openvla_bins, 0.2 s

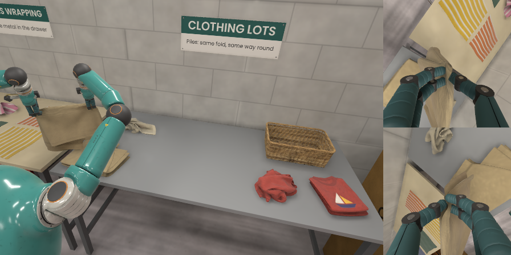R -519 -118 1159, -20 53 83, 35 83 -44, 0, tips 0 -8 144, 12 5 145, -12 9 146. L -740 -80 1072, -22 52 83, -34 -83 43, 1, tips 0 10 144, 12 -10 144, -12 -7 146. Base. Camera 828, 4 -85 -52

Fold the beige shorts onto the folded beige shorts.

135 126 130 129 134 132 0 128 128 128 128 128 128 128 128 128 133 122 136 129 134 133 1 128 128 128 128 128 128 128 128 128 128 128 128
